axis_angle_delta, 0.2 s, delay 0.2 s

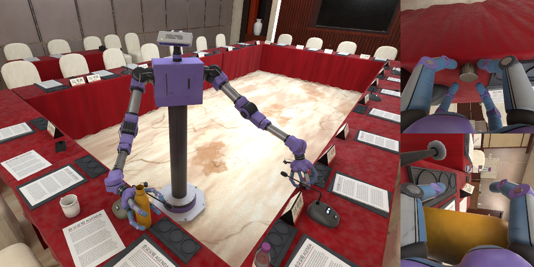R 833 -265 129, 72 67 -20, 58 -41 71, 139, tips 0 -79 178, 80 0 179, 0 80 179, -79 0 179. L 720 708 31, 34 23 -91, -92 29 -27, 72, tips 0 47 179, 46 0 178, 0 -46 179, -46 0 179. Camera 1635 -249 1044, -83 22 -51, 24 97 3

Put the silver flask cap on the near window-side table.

right position: -1.0 -0.7 0.2; rotation: -0.52 0.52 0.67 3.8; gripper: 14.0; thumb: 0.0 -0.1 0.0; index: 0.0 0.0 0.0; middle: 0.0 0.1 0.0; ring: -0.1 0.0 0.0
left position: -0.2 0.0 2.6; gripper: 7.4; thumb: 0.0 0.0 0.1; index: 0.1 0.1 0.1; middle: 0.0 0.0 0.0; ring: 0.0 0.0 0.0
